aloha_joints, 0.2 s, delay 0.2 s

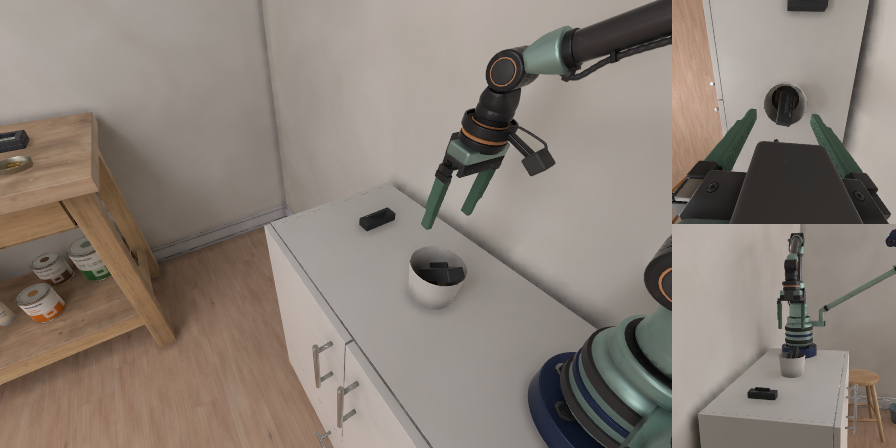R joints -6 -13 131 55 10, 312 30 201, 12 1 -99, -7 -100 -2, 80. Camera 53 415 518, 66 -41 -63, -52 -85 0
[-0.098, -0.223, 2.281, 0.961, 0.173, 1.00]

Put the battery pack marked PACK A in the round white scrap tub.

[-0.096, -0.386, 2.421, 0.797, 0.174, 1.00]
